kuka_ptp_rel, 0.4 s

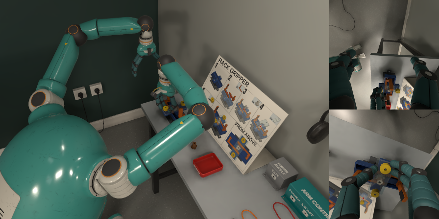R joints 137 47 -79 90 107 -93 -19, 521 -16 86, -1 1 -100, -5 100 1, 27, tips 0 -23 145, 12 21 147, -12 22 147. L joints 152 63 -104 75 -61 93 22, 599 196 151, 0 0 -100, 95 -32 0, 123, tips 0 71 146, 12 -70 146, -12 -70 146. Torso joints 270. Base. Camera -137 -699 946, 51 53 -68, 72 -69 0

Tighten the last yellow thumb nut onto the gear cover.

R: PTP_REL {A1 -2.62, A2 -1.06, A3 3.91, A4 -0.82, A5 -2.34, A6 -2.97, A7 -46.81}
R: GRIP(26.7)
L: PTP_REL {A1 -0.07, A2 -0.01, A3 -0.01, A4 0.00, A5 -0.01, A6 -0.05, A7 -0.01}
L: GRIP(123.0)
